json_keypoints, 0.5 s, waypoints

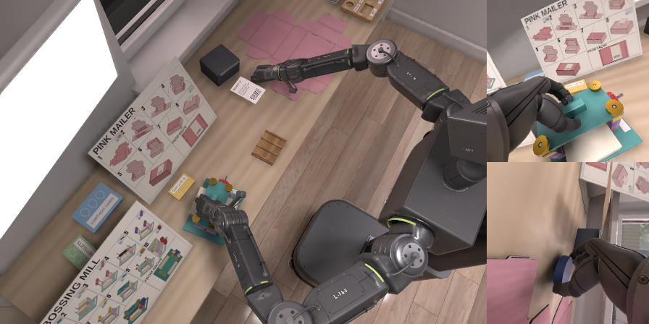R 722 -275 21, 49 -47 -73, 68 73 -1, 31, tips 13 9 105, 13 68 105, 6 37 54, -8 33 49, -18 33 44. L 563 291 119, 7 -34 -94, -98 -20 0, 34, tips 13 -16 105, 20 -62 105, 5 -63 106, -8 -34 55, -18 -33 50. Base. Camera 339 505 1178, 19 -34 -92, -84 -53 2
{"right": {"points": [663.2, -219.3, 109.0, 705.0, -293.7, 20.9, 739.6, -256.7, 20.6], "thumb": [13.0, 9.4, 104.6], "index": [13.0, 68.5, 104.9], "middle": [5.7, 37.1, 54.2], "ring": [-8.1, 33.4, 49.2], "little": [-17.6, 32.9, 44.4]}, "left": {"points": [555.0, 331.1, 232.0, 536.2, 285.2, 119.4, 589.4, 296.0, 119.2], "thumb": [12.6, -15.7, 104.5], "index": [19.8, -62.2, 105.3], "middle": [5.4, -63.1, 105.7], "ring": [-8.0, -33.9, 55.5], "little": [-18.3, -33.0, 49.6]}, "base": [0.0, 0.0, 0.000]}

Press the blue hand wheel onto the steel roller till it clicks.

{"right": {"points": [644.0, -193.4, 224.4, 680.1, -240.2, 118.4, 705.8, -215.3, 122.4], "thumb": [16.0, 50.1, 90.8], "index": [18.2, 25.6, 88.2], "middle": [5.7, 38.0, 52.9], "ring": [-8.2, 33.6, 48.7], "little": [-17.4, 33.4, 43.8]}, "left": {"points": [554.8, 330.9, 232.2, 536.1, 285.2, 119.5, 589.3, 296.1, 119.3], "thumb": [12.7, -15.2, 104.6], "index": [19.8, -62.8, 105.3], "middle": [5.1, -63.2, 105.7], "ring": [-8.0, -34.0, 55.6], "little": [-17.4, -32.4, 50.5]}}
